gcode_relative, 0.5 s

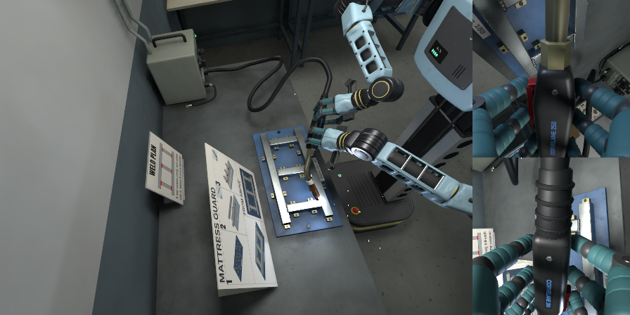R 465 -11 1020, 55 -38 -74, -79 6 -61, 29, tips 19 -21 131, 19 24 131, -19 22 130, -19 -23 130. L 500 58 983, 29 -68 -68, 83 -17 53, 39, tips 19 26 130, 19 -29 130, -19 -30 130, -19 26 130. Base. Camera 784 523 1668, 0 -54 -84, -99 14 -9

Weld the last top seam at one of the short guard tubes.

T1 G91 G1 X0.4 Y3.2 Z-0.2 A0.0 B0.0 C0.0 S14.2
T2 G91 G1 X-0.4 Y3.3 Z0.1 A0.0 B0.0 C0.0 S24.1
